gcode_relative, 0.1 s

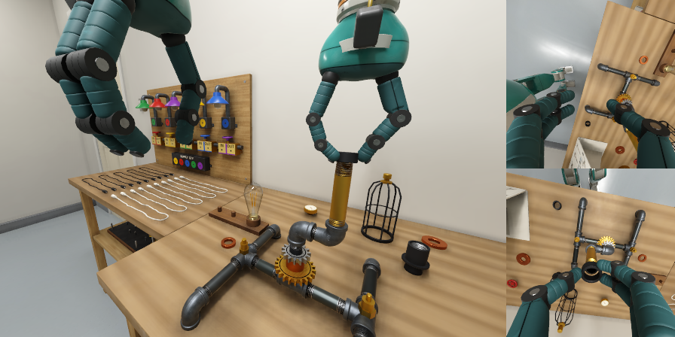R 472 -36 274, 3 0 -100, 13 99 0, 21, tips 0 -20 145, 12 17 146, -12 19 146. L 351 151 302, 0 0 -100, 99 -13 0, 46, tips 0 32 145, 12 -31 146, -12 -31 146. Base. Head 14 15. Camera 198 23 314, 94 24 -25, 25 -97 0

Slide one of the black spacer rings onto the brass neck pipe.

T1 G91 G1 X-0.4 Y0.0 Z0.6 A-0.2 B-0.9 C0.0 S6.3
T2 G91 G1 X0.0 Y0.0 Z0.0 A0.0 B0.0 C0.0 S46.2
